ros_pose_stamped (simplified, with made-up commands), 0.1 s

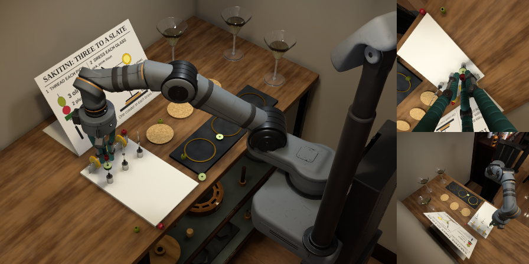R 604 281 137, -1 -2 -100, 0 100 -2, 17. Camera -268 945 1369, 42 -54 -73, -78 -62 1
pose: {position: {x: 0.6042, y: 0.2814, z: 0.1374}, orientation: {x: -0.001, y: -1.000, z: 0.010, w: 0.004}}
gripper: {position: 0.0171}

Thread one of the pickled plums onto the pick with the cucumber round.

pose: {position: {x: 0.6048, y: 0.2817, z: 0.1189}, orientation: {x: -0.001, y: -1.000, z: 0.010, w: 0.005}}
gripper: {position: 0.0137}
